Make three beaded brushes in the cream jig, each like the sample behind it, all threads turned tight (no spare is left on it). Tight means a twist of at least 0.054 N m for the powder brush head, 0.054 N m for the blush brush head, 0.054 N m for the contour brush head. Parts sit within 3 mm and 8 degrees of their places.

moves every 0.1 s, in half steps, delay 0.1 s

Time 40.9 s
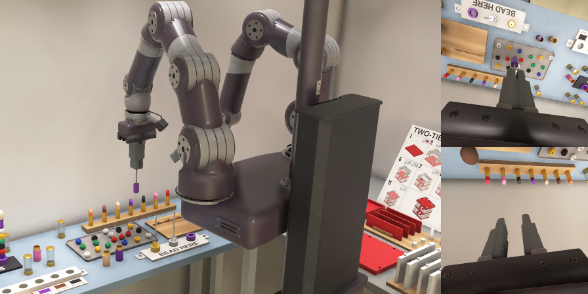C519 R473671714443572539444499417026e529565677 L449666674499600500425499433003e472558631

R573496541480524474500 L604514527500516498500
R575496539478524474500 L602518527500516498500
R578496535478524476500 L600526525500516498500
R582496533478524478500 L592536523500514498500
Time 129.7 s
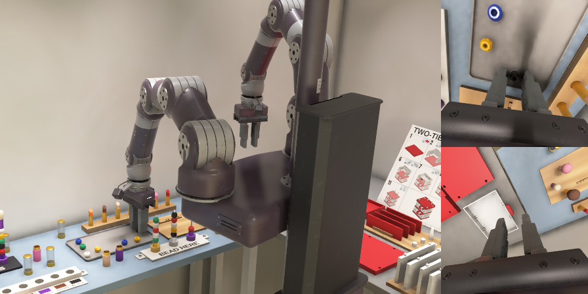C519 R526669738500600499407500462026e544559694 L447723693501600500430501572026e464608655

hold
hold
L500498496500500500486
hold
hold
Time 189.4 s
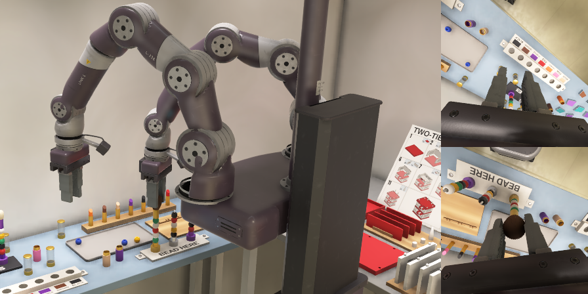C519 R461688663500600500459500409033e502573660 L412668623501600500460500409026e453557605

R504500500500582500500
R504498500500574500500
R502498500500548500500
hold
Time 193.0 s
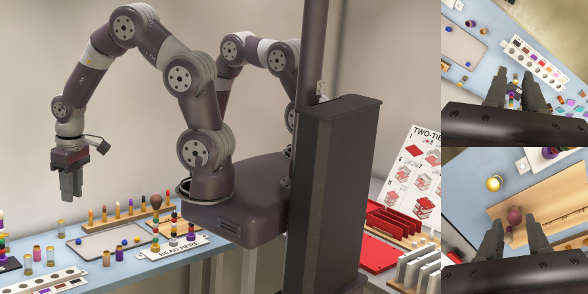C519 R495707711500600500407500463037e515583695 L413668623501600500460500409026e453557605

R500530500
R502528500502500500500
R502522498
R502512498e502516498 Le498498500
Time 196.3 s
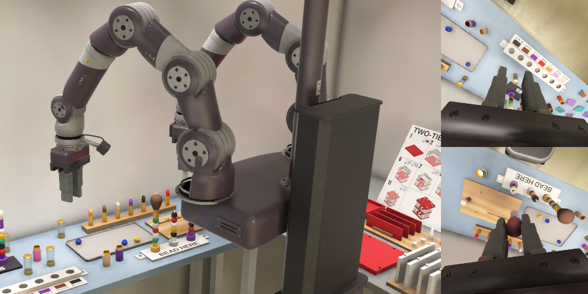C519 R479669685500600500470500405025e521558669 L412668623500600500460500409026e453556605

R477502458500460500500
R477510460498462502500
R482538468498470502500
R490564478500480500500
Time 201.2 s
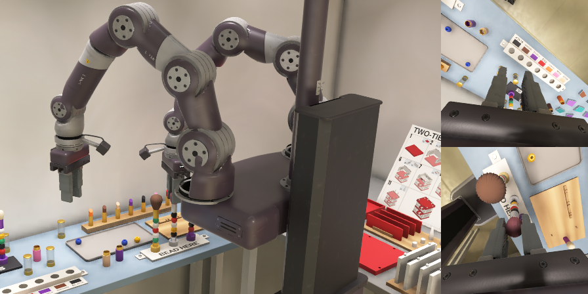C519 R473689673499600500457500590025e508570666 L412668623501600500460500409026e453556605

R502500500502410500509
R504498500502392500500
R504498500500390500500
R502498500500390500500
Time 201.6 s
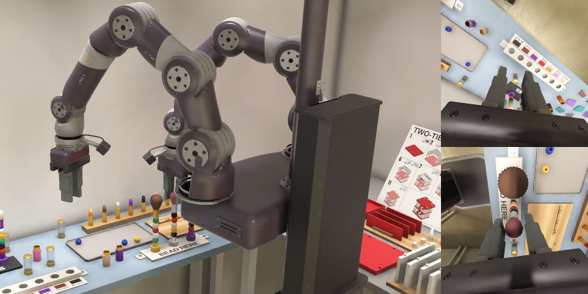C519 R473689673499600500418499557034e508571666 L412668623501600500460500409026e453556605

R502498500500390500500
R502498500500392500500
R504500500500392500500
R504500500500390500500
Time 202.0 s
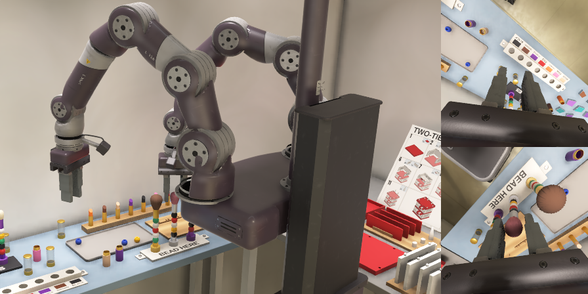C519 R473689673499600500402499480034e508570666 L412668623501600500460500409026e453556605

R502498500502390500500
R502498500502388500500
R502498500500390500500
R502498500500390500500
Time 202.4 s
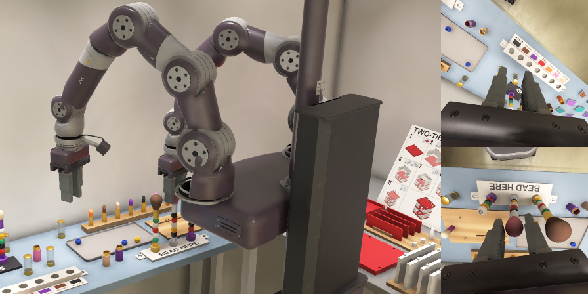C519 R473689673499600500447500415034e508570666 L412668623501600500460500409026e453556605

R502498500500390500500
R504498500500388500500
R504498500500390500500
R502498500502390500500
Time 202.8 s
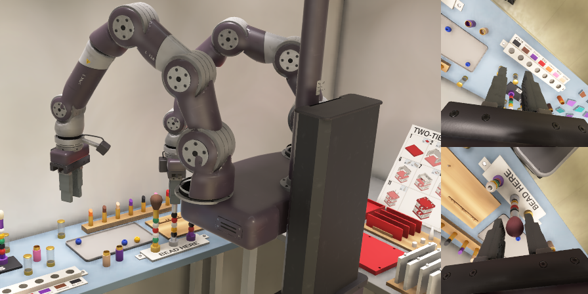C519 R474689673500600500525500403034e508570667 L412668623501600500460500409026e453556605

R502500500502390500500
R502500500500390500500
R502498500500390500500
R502498500500390502500
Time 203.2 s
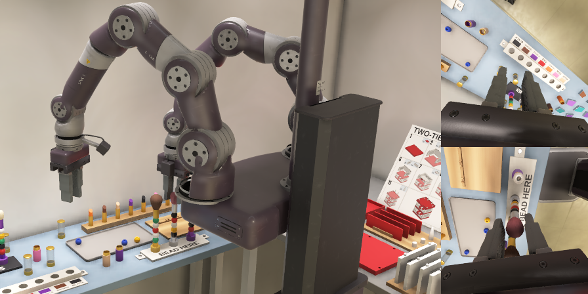C519 R474689673500600500588500452034e507571666 L412668623501600500460500409026e453556605

R502498500500390502500
R502498500500390500500
R502498500502390500500
R502498500502390500500
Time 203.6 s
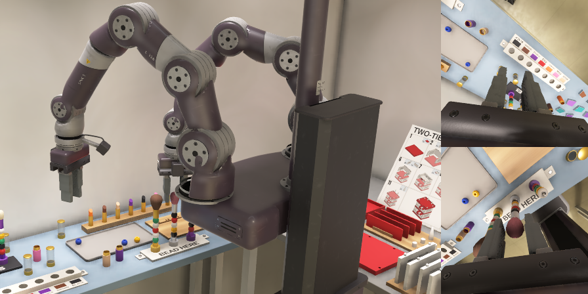C519 R473689673500600500595500531034e507570667 L412668623501600500460500409026e453556605

R504498500500396500500
R504498500500426500500
R502498500500466502487
R502498500500526502500
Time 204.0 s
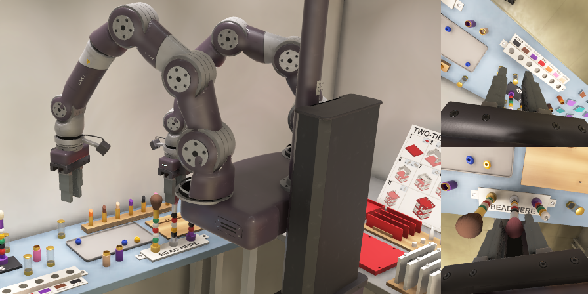C519 R474689673500600500552500585034e507570666 L412668623501600500460500409026e453556605

R504500500498582500500
R504500500498608500500
R502500500500612500500
R502500500500612500494
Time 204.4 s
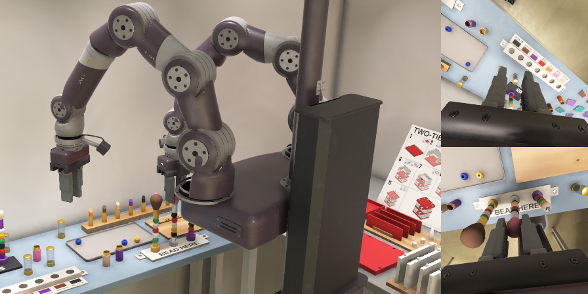C519 R474689673499600500584501554025e508570667 L412668623501600500460500409026e453556605

R502500500500612500500
R502500500500612500500
R502500500500612500500
R502500500500612502500
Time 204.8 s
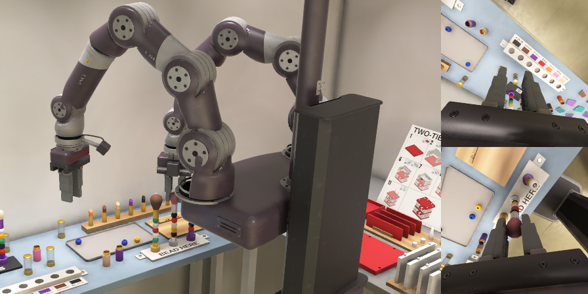C519 R474689673500600500597500475025e507570666 L412668623501600500460500409026e453556605

R502500500500612502500
R502500500500612502500
R502500500500612500500
R502500500498614500500
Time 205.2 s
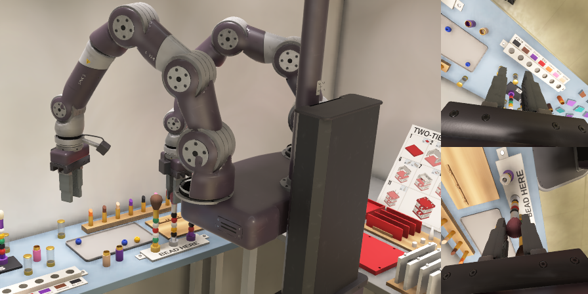C519 R474689673500600500548500412025e507570666 L412668623501600500460500409026e453556605

R502500500498612502500e506504500 Le500498500
R502500500500612502500
R502500498500612500500
R502500498498612500500
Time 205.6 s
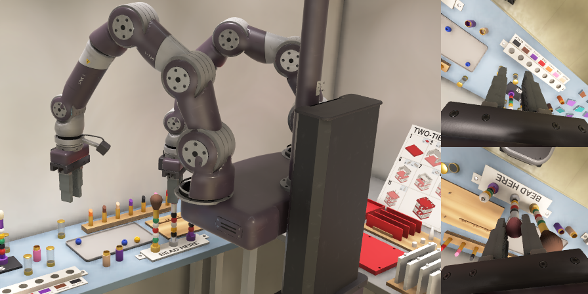C519 R473689673499600500467500406025e508571666 L412668623501600500460500409026e453556605

R502500500498612500500
R502500500498612500500
R504500500500612502500
R504500500500612502500
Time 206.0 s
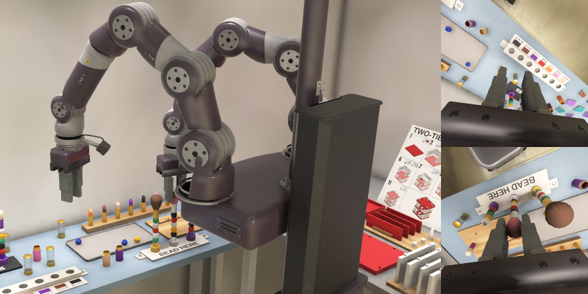C519 R473689673500600500408500461025e508571666 L412668623501600500460500409026e453556605

R502500500500612502500
R502500500500612500500
R502500500500612500500
R502498500500612502500
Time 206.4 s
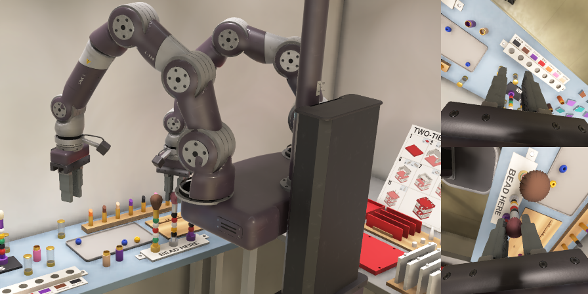C519 R474689673500600500414500551025e508571666 L412668623501600500460500409026e453556605

R502498500500612502500
R502498500500612502500
R502498500500604502500
R502498500500566500500
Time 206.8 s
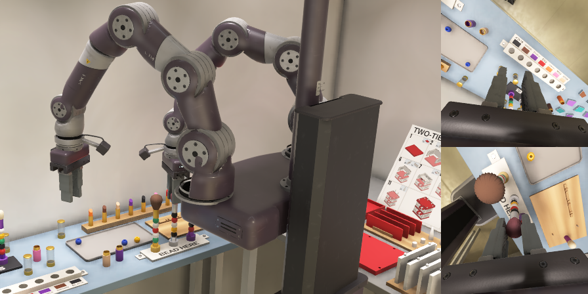C519 R474689673500600500469500595025e508571666 L412668623501600500460500409026e453556605

R502498500500524500500
hold
hold
R502498500500454500510
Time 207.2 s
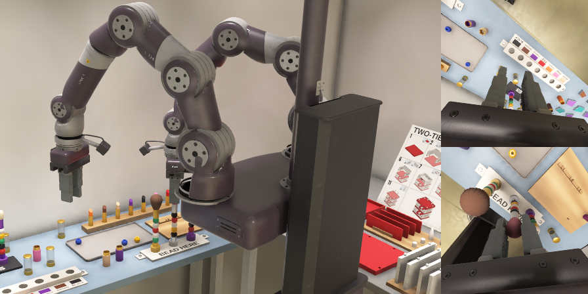C519 R474689673500600500498500600025e508571666 L412668623501600500460500409026e453556605

R502498500500410500509
R502500500500392500500
R504500500500390500500
R502498500500390502500
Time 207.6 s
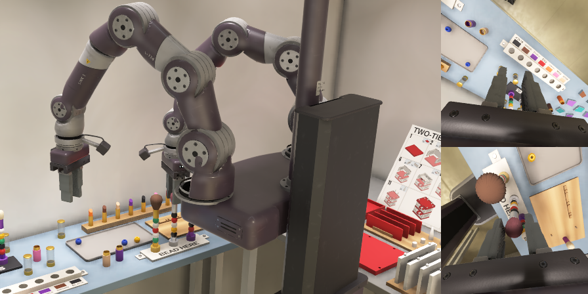C519 R473689673500600500448500586034e508571666 L412668623501600500460500409026e453556605

R502498500500390502500
R502498500500390500500
R504498500502390500500
R502498500502388500500
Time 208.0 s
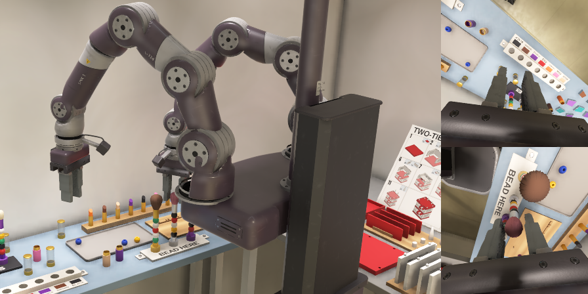C519 R473689673500600500402500521034e508571667 L412668623501600500460500409026e453556605

R502500500500390500500
R502500500500390500500
R502498500500390500500
R502498500500390500500
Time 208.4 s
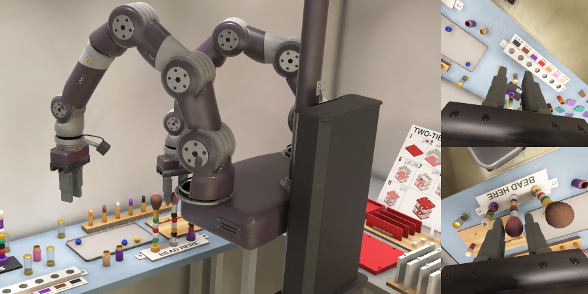C519 R473690673499600500418500443034e508571667 L412668623501600500460500409026e453556605

R504498500500390500500
R504498500502390500500
R502498500502390500500
R502498500500390500500
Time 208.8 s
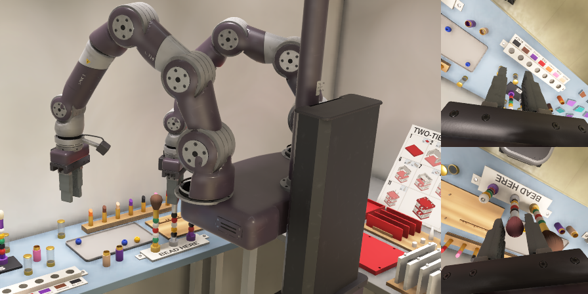C519 R474689673500600500485500401034e508571666 L412668623501600500460500409026e453556605

R502498500500390500500
R502498500500390500500
R502500500500390500500
R504500500500390500500
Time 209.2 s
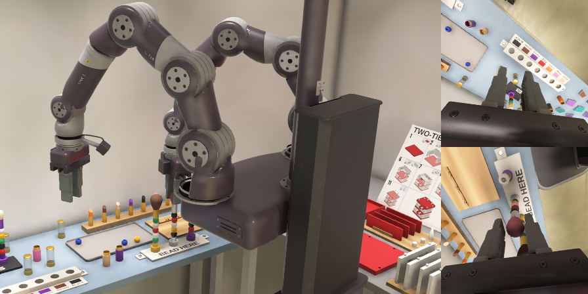C519 R473689673500600500562500421034e507571667 L412668623501600500460500409026e453556605

R504498500502390500500
R502498500502388502500
R502498500500390502500
R502498500500390500500
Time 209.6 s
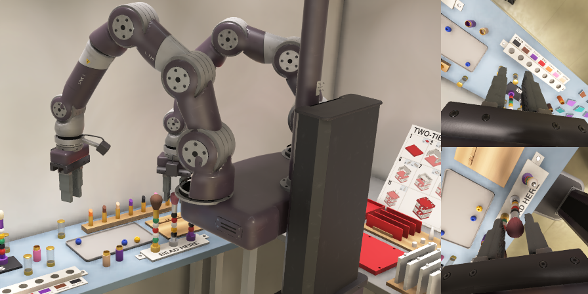C519 R473689673500600500600500491034e507571666 L412668623501600500460500409026e453556605

R502498500500390500500
R502498500500390500500
R504498500500396500500
R504498500500424500500
